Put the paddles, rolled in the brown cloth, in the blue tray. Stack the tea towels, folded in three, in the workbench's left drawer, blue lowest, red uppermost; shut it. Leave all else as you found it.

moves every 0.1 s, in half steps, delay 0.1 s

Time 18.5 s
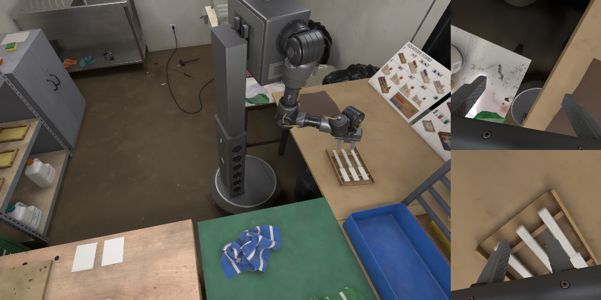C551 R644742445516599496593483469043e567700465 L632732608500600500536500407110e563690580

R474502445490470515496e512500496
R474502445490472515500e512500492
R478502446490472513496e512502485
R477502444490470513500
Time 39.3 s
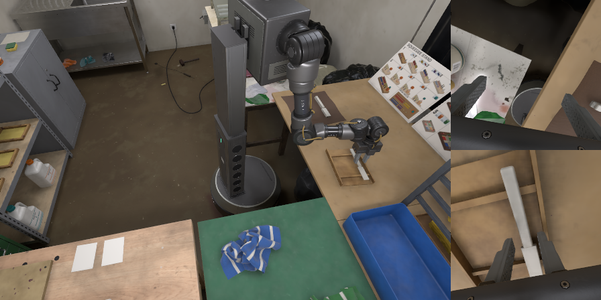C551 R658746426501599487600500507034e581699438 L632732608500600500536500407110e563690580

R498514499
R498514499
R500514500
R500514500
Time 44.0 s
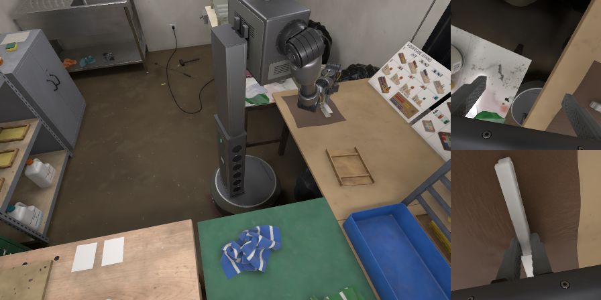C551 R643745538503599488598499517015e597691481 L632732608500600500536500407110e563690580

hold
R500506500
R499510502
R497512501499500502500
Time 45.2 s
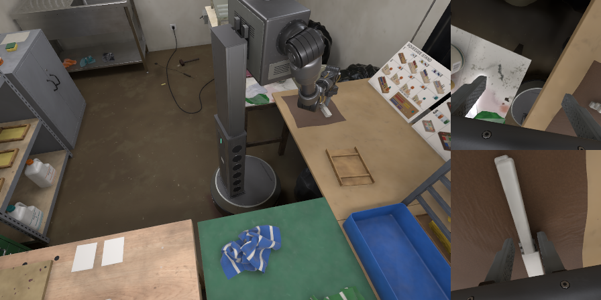C551 R643749538502599487598501517034e597690481 L632732608500600500536500407110e563690580

hold
hold
R501486498 L506504491500502500495
R503474497 L514510482501502498489
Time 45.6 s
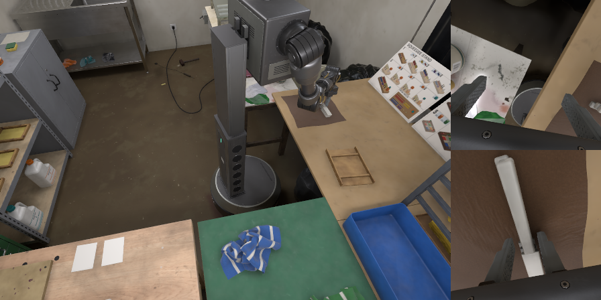C551 R643748538502599487598500517034e597690481 L633732607500600500536500407110e563690580

R505470493 L515510478501504498500
R506472491501502498500 L515510478501504498492
R509484488501514496500 L515510478501504498500
R514498486503528497500 L514510480501504498495
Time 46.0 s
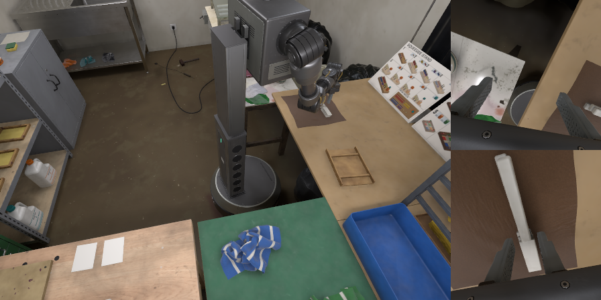C551 R644743536503599488599499513034e597691480 L636734602501600501533500406094e564689580

R517504483505532498500 L514510480499504497500
R517504483505534498500 L515510478499502497495
R517504483503534497500 L517508479501502496500
R519504484503534497500 L514508480501504498494
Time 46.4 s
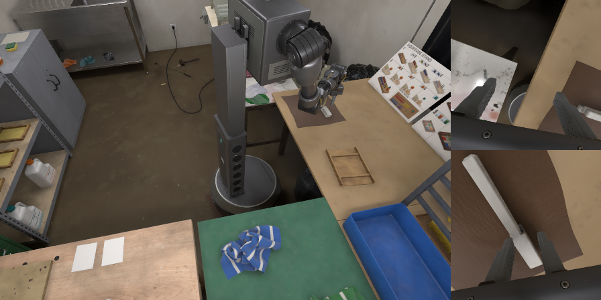C551 R648744532502600491599497487034e597691478 L639737598503600501531500405084e564689580

R519502484504534495500 L514510480501504498500
R517502483506534496500 L514510480501504498495
R518504481505534498500 L515510478499504497500
R517504483503534497500 L515510478499504497495
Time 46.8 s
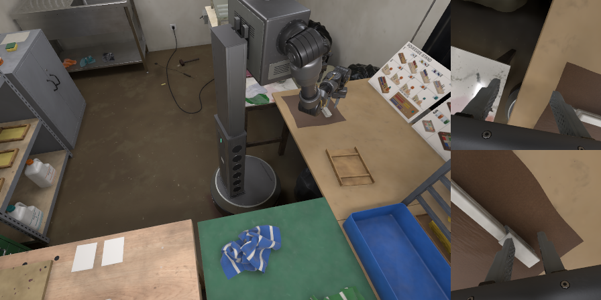C551 R652744528502600494592496462034e597692476 L642739593504600501528500404073e566688580

R517504483503534497500 L515510478501504498500
R517504483506534496500 L514510480501504498495
R518504481506532496500 L514510480
R518504481503532497500 L515510478501502496494
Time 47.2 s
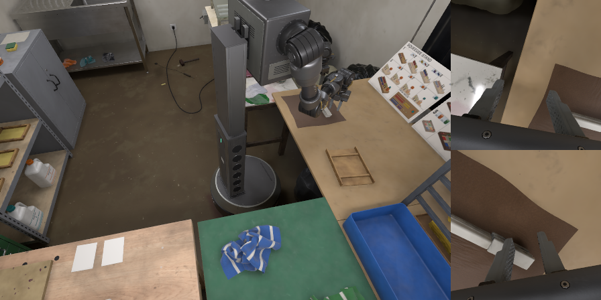C551 R656745525503600497580495440034e597693474 L646741589505600501526500403063e567687580

R520504482503534497500 L517510479501504496500
R519504484503534497500 L514510480499504497495
R517504483503534497500 L514510480499504497500
R517504483504534495500 L515510478501504498495
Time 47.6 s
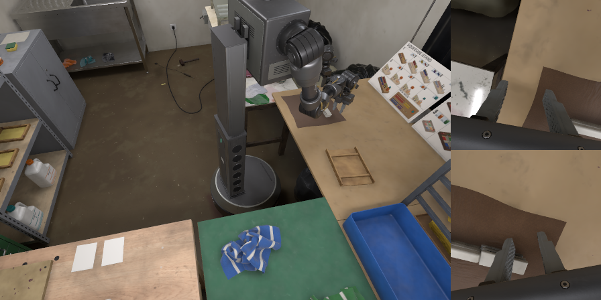C551 R660746521505600498564496423034e598693473 L649743585507600501524500403052e569686580

R518504481506534496500 L515510478501504498500
R518504481505534498500 L515508478501504498494
R519504484503534497500 L517508479501504498500
R519502484504532495500 L514510480499504497495
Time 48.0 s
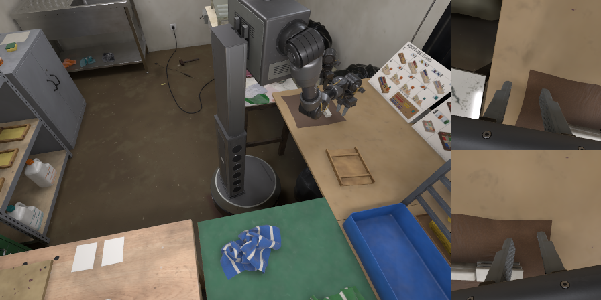C551 R664747517507600500539498408034e598693472 L653746579508600502520500402041e572684579

R517502483506534496500 L514510480
R517504483503532497500 L514508482501502498500
R510502491501520498500 L509504488
hold
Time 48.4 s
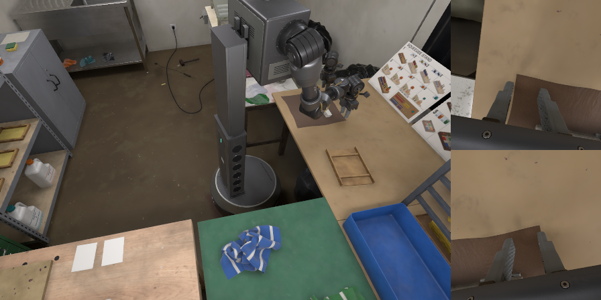C551 R668748514510600501519500402034e599693472 L655747576509600502518500402036e574683579

hold
L498500499
hold
hold
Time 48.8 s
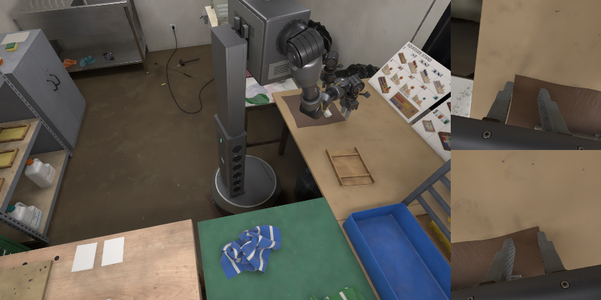C551 R668748514510599501518499402034e599693472 L655747576510600502518500402036e574683578

R501500498 L500502500
hold
hold
hold
R499508502502500501500 L501508498
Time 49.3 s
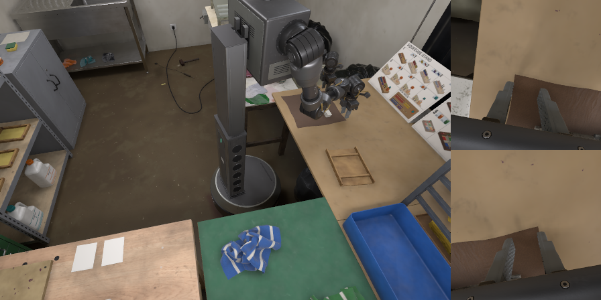C551 R668748514510600501518499402034e599693472 L655748576510600502518500402036e574683578

R499518504 L504518495
R496522505 L505520493
R498520506 L505518493
R499516502 L502514494501502498500
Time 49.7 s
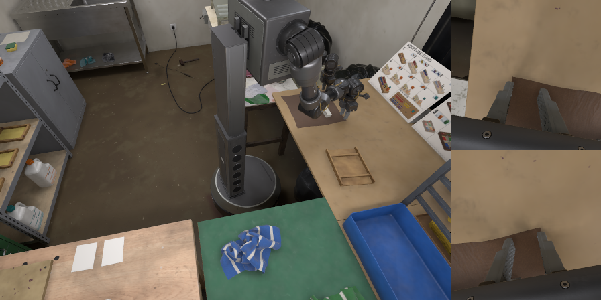C551 R667751515509600502518500402034e598692474 L656751575509600502519500402036e576682578

R500510500 L501510498
R498508499 L498510499
R499508502500500500496 L500508500498500499494
L499506497
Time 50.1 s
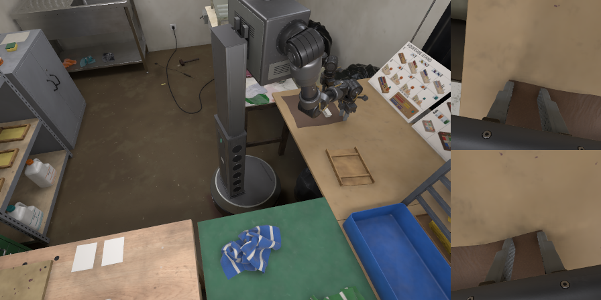C551 R667753515510600502518500402034e597692474 L656753574510599502518500402036e576681579

R499508504500500500490 L500506494500500500490
R498508506 L500506494
R499508504502500501493 L502506494499500502490
R500508504 L501506492499500502490
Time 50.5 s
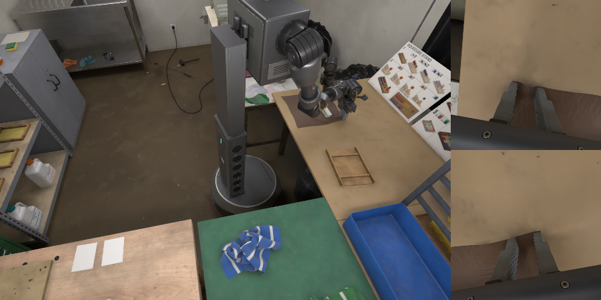C551 R667753516510599502518500402019e597692475 L656753573511599502518500402020e576681578

R500508504500500500494 L500506494500500500496
R500508506 L500506494
R498508506500500500494 L502506494500500500494
R498508506500500500494 L501506492499500502494
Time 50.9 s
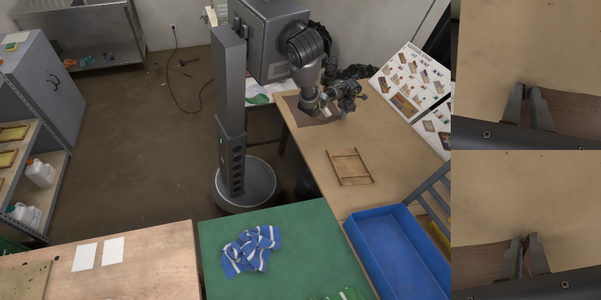C551 R667753516510599502518500402012e598692476 L656753572511599502518500402013e576681578

R499508504 L501506492
R499508502499500502495
R499508502
hold
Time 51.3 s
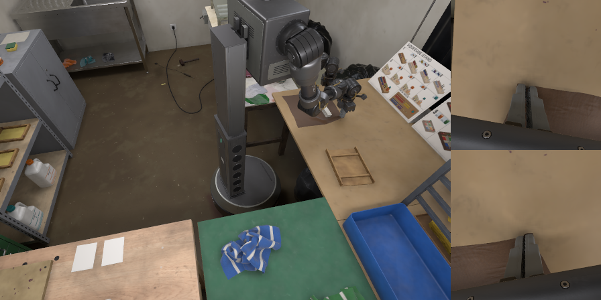C551 R667753517510599502518500402002e598692476 L657753571510599502518500402004e577681577

hold
R494494500501500496500 L496492500500500496500
R486480499502500494500 L489478502500498494500
R484470498500500494500 L484470502500498494495
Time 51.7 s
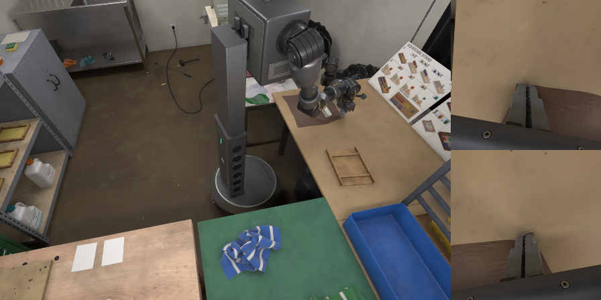C551 R666752517512599503518501402002e596693474 L656751571512599502518500402003e573684577

R482466497500500494500 L483468500500500494500
R476470495501500492500 L479470498502500490500
R474470496503500488500 L475470497503500488500
R472472495503500488500 L470472495503500488500
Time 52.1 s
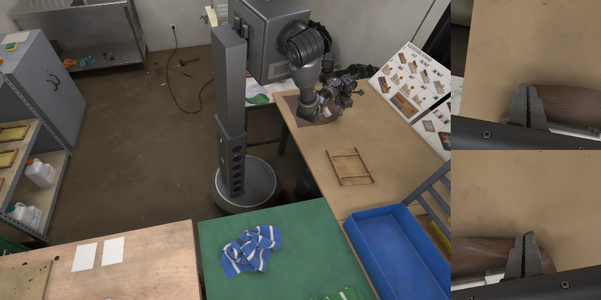C551 R661745517518598503518500402002e594695468 L652745571518598503518499402002e567688577

R470472495503500488500 L470472495503500488500
R468480494503500488500 L467480496503500488500
R464488492503500488500 L465488495503500488500
R464492494503500486500 L464494492503500486500
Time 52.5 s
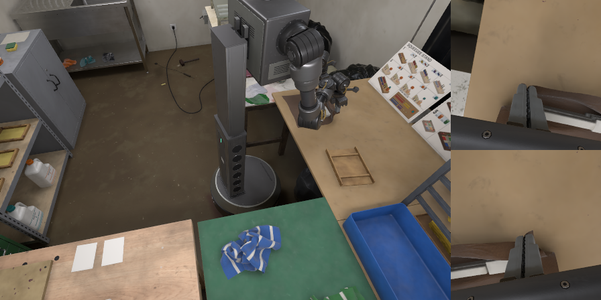C551 R654740515528596505518500402002e593697454 L644740569528596505519500402002e553694578

R464494494503498486500 L464496492503500486500
R466502493503498488500 L465502495503500488500
R466510493503500488500e515494467 L465510495503500488500
R465516495503500488500e520490471 L468516494501500487500
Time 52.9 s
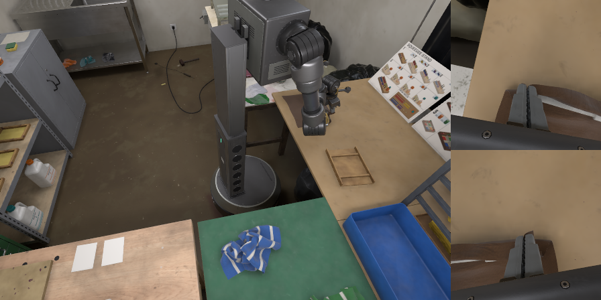C551 R646740514538592508519501402002e596696444 L636740568538592507519500402002e542697585

R467516496501500487500e524488471 L468516494501500487500
R474518496502500490500e518490477 L472520495502500490500
R478520496502500494500 L477522498501502492500e486490552
R480524496501500496500 L480522496500502494500e491490544
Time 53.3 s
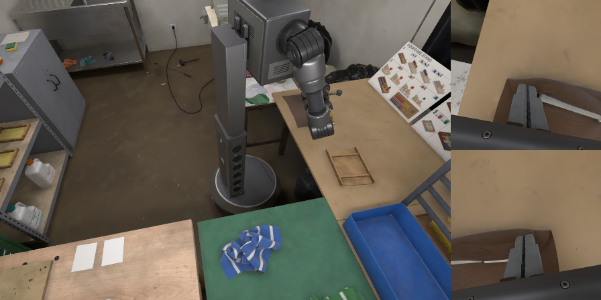C551 R640744513544589509518500402002e600694440 L631744567544589508519500402002e537696594

R482522497500500494500 L482520497500500494500e493490534
R488512497 L490514498
hold
hold
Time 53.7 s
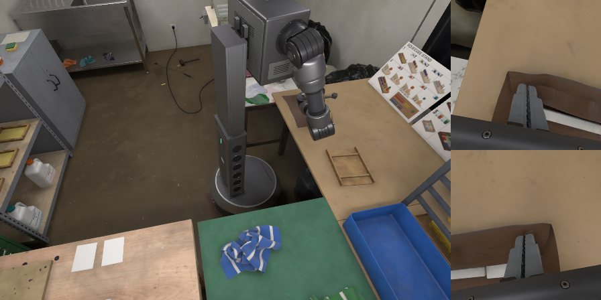C551 R637747513547588509518500402002e600694438 L628747567548588508519499402002e535694602

hold
hold
hold
hold
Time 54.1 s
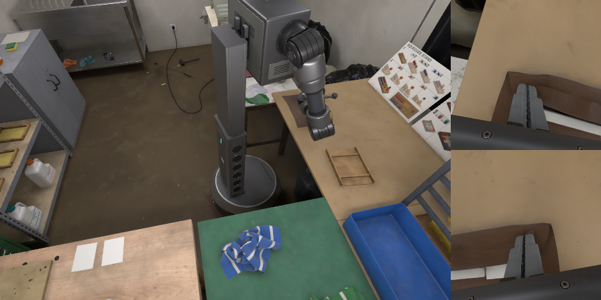C551 R637747513547588509518500402002e599694438 L628747567547588508519499402002e535694602

hold
hold
hold
hold
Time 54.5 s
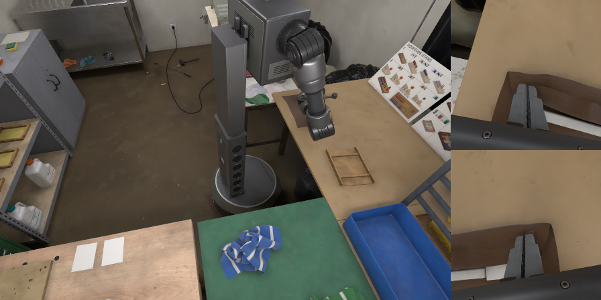C551 R637747513547588509518500402002e599694438 L628747567547588508519499402002e535694602

hold
hold
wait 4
R494490500 L491490501
R486480497 L485480500502502501500
